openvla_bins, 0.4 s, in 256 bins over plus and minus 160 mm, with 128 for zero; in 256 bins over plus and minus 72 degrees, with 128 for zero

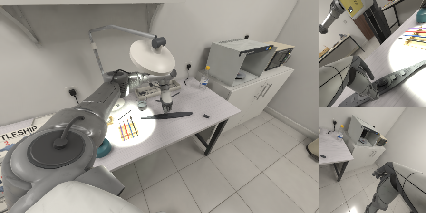R 559 73 325, 0 75 66, 57 -55 62, 104, tips 9 -10 133, 25 112 135, 7 113 135, -11 113 131. L 34 32 833, 0 75 66, -24 -64 73, 3, tips 17 -36 122, 19 -64 124, 7 -47 79, -11 -44 71. Base. Head 34 41. Camera 628, 0 -75 -66

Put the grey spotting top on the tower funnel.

128 128 128 128 128 128 255 128 128 128 128 128 128 128 128 128 128 128 128 108 121 101 128 99 102 0 128 127 128 128 128 128 128 128 128 128 128 128 128 128 128 128 128
